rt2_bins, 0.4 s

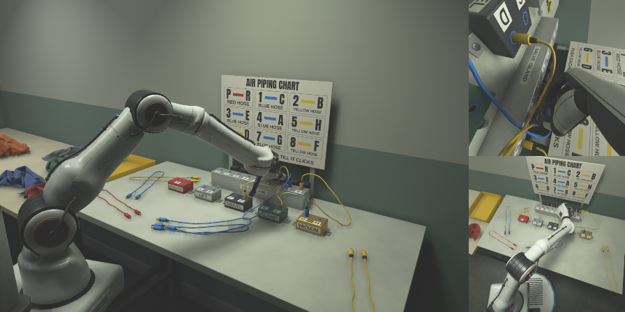R 771 -476 103, 63 -61 -49, 71 70 4, 0, tips 25 52 155, 26 79 157, 10 64 89, -14 61 79, -31 60 72. Base. Camera -546 -593 596, 93 22 -30, 23 -97 1

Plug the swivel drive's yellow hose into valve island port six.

0 128 128 120 128 128 128 254 128 127 129 128 129 129 128 128 128 128 128 128 128 128 128 128 128 128
